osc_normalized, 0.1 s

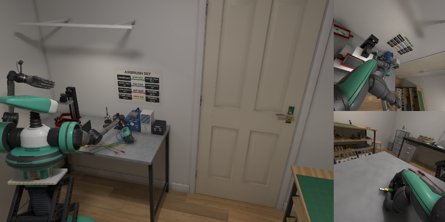R 505 -520 -1, -7 -45 -89, -98 -12 13, 5, tips 18 32 106, 18 60 108, 6 44 74, -10 40 66, -21 39 59. L 403 31 548, -24 -96 -15, -89 16 43, 96, tips 15 12 123, 21 -106 124, 4 -106 125, -13 -107 122, -28 -104 102. Base. Camera -1251 -783 1097, 91 -1 -42, -1 -100 0

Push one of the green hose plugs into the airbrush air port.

[0.000, 0.000, 0.000, 0.000, 0.000, 0.000, 1.00, 0.000, 0.009, 0.000, 0.003, -0.011, -0.006, 0.000, 0.000, 0.000, 0.000, 0.000, 0.000, 0.000, 0.000, 0.000, 0.000, 0.000, 0.000, 0.000, 0.000, 0.000, -1.00, 0.000, 0.000, 0.000, 0.000, 0.000, 0.000, 0.000, 0.000, 0.000, 0.000, 0.000, 0.000, 0.000, 0.000, 0.000, 0.000, 0.000, 0.000]
